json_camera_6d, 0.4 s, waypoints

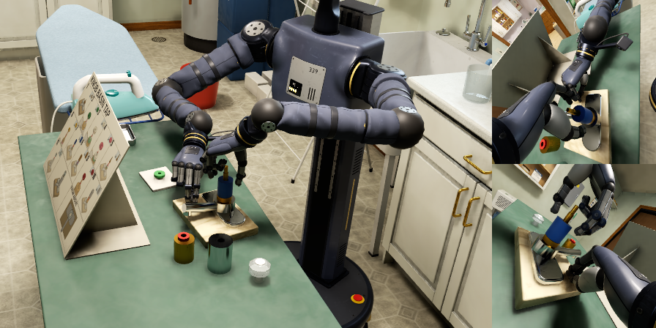R -135 85 1608, -11 99 -3, -4 -3 -100, 0, tips 16 48 121, 24 52 126, 6 51 125, -10 41 63, -21 40 57. L -49 28 1539, -6 87 50, 88 28 -39, 54, tips 15 -12 125, 24 -81 126, 7 -81 125, -10 -40 66, -22 -39 59. Camera 919, 6 -86 -50
{"right": {"position": [-0.135, 0.085, 1.608], "rotation": [0.994, 0.105, -0.040, -0.037, -0.034, -0.999], "gripper": 0.000, "thumb": [0.016, 0.048, 0.121], "index": [0.024, 0.052, 0.126], "middle": [0.006, 0.051, 0.125], "ring": [-0.010, 0.041, 0.063], "little": [-0.021, 0.040, 0.057]}, "left": {"position": [-0.049, 0.028, 1.539], "rotation": [0.473, -0.414, 0.778, 0.879, 0.281, -0.385], "gripper": 0.054, "thumb": [0.015, -0.012, 0.125], "index": [0.024, -0.081, 0.126], "middle": [0.007, -0.081, 0.125], "ring": [-0.010, -0.040, 0.066], "little": [-0.022, -0.039, 0.059]}}

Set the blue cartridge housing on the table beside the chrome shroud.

{"right": {"position": [-0.137, 0.101, 1.616], "rotation": [0.994, 0.102, -0.047, -0.046, -0.007, -0.999], "gripper": 0.000, "thumb": [0.016, 0.047, 0.122], "index": [0.022, 0.046, 0.124], "middle": [0.006, 0.044, 0.123], "ring": [-0.010, 0.041, 0.062], "little": [-0.021, 0.040, 0.057]}, "left": {"position": [-0.052, 0.046, 1.546], "rotation": [0.473, -0.415, 0.777, 0.879, 0.282, -0.384], "gripper": 0.054, "thumb": [0.015, -0.012, 0.125], "index": [0.024, -0.081, 0.126], "middle": [0.007, -0.081, 0.125], "ring": [-0.010, -0.040, 0.066], "little": [-0.021, -0.039, 0.059]}}
